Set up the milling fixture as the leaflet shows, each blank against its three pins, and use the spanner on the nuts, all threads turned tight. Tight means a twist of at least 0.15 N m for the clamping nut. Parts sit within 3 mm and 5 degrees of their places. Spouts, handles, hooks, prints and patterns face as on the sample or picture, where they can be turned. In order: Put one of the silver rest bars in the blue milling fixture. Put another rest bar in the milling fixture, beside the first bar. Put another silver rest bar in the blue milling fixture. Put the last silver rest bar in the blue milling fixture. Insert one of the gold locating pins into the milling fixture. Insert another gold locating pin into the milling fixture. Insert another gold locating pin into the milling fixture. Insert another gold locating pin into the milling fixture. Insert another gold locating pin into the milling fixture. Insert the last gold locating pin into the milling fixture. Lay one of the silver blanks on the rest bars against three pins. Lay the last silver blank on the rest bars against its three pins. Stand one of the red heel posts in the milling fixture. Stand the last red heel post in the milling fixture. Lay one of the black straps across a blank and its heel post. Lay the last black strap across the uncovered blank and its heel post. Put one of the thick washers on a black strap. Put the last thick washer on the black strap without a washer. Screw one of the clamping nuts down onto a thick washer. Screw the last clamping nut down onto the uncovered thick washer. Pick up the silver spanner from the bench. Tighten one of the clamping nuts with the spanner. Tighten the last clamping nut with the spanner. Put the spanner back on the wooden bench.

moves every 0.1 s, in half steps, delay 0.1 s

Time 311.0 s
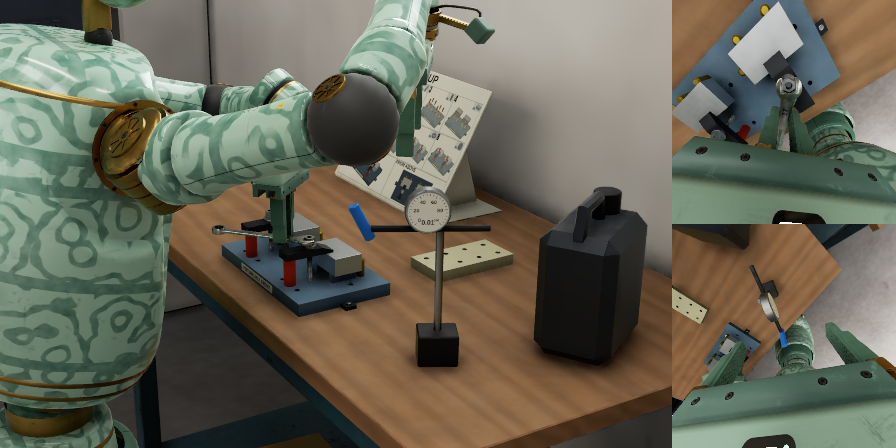C521 R523600585499600500487500401110e505576521 L478658652501600499468500405015e448624715

L471498499
L469498500498498502500
L476496501500492502500
L482494501500482500500
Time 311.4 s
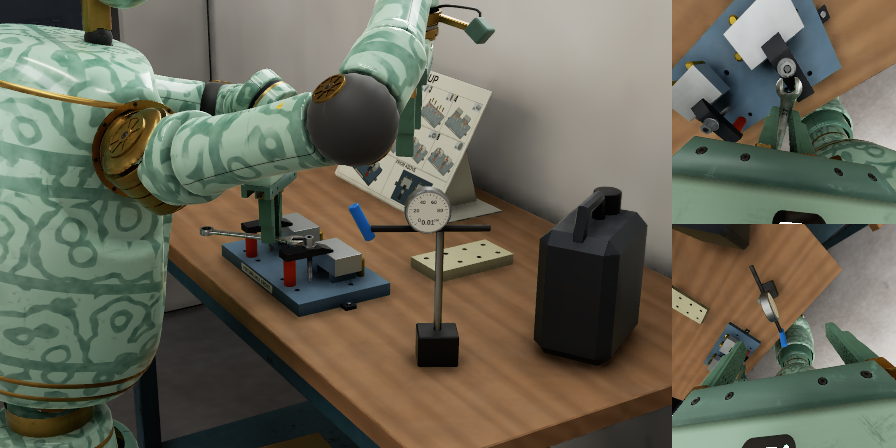C521 R523600584499600500487500401110e505576521 L473658652501600499470499404015e447624717

L483492505500472500500
L481490508500466500500
L479490510500462500500e495480515
L479490510500460500500
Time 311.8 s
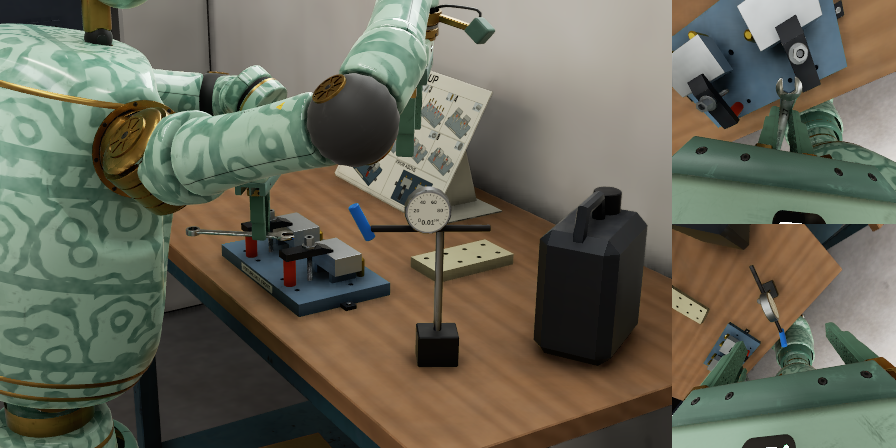C521 R523600584499600500487500401110e505576521 L470657653501600499488499401015e446620720

L480492512500460502500
L480494514500462502500
L481498516500462500500
L483498517500460500500
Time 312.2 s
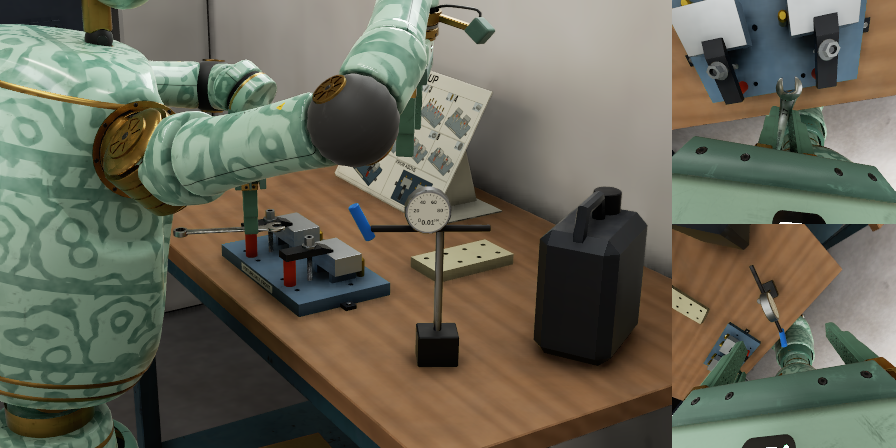C521 R523600584499600500487500401110e505576521 L465656655501600500517499401015e444615723

L485500519500460502500
L487502519500462502500e483492519
L490504520500462500500e481498518
L492506522500462500500
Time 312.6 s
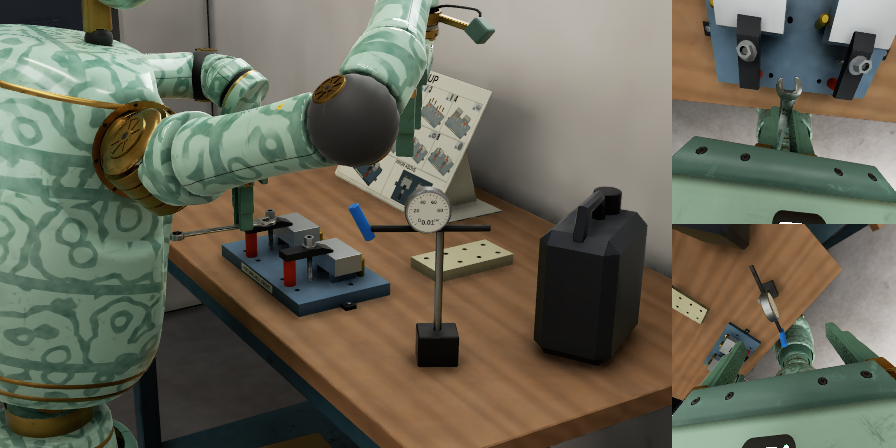C521 R523600584499600500487500401110e505576521 L462656659501600500545499411015e440612728

L496506521500462500500
L500506520500462500500
L503506518500470500500
L505506513500478500500
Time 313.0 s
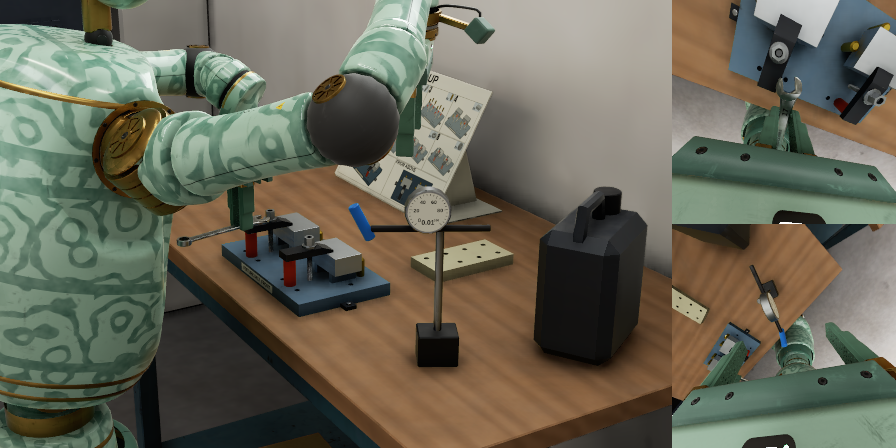C521 R523600584499600500487500401110e505576521 L462658664501600500568499427015e436611731

L503502506502488500500
L500500502
L498498500500500500500
hold
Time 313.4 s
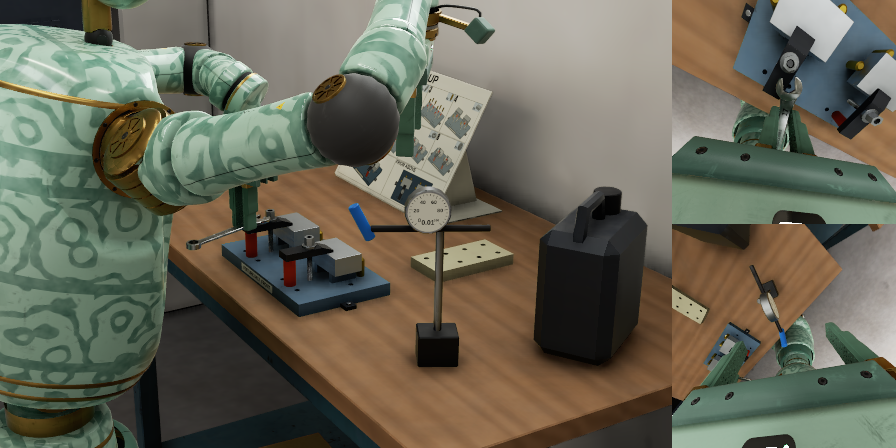C521 R523600584499600500487500401110e505576521 L462658665501600501575499434015e435610732

L500498500
L502498502
L505498505
L505498507
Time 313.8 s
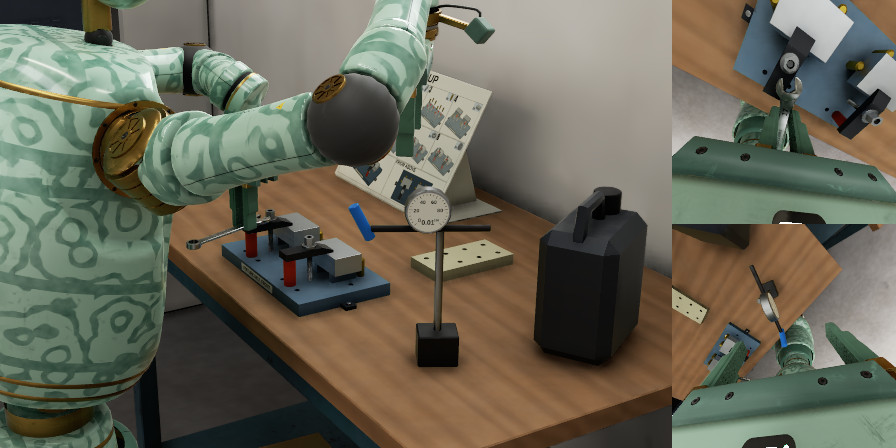C521 R523600584499600500487500401110e505576521 L463658666501600500575499434015e435611733

L503498507
L503498506
L503500504
L499500504500504500500
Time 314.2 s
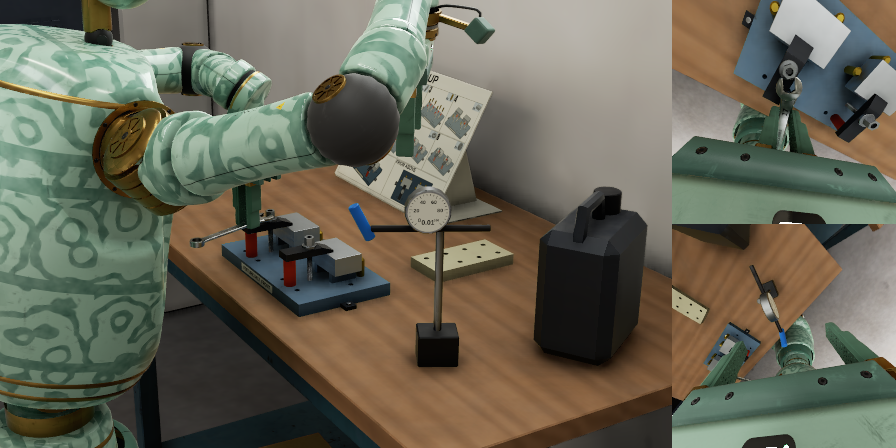C521 R523600584499600500487500401110e505576521 L464658667501600500575499434015e434611733

L493498507500510500500
L487498508500522500500
L485498509500530500500
L486498511500532500500
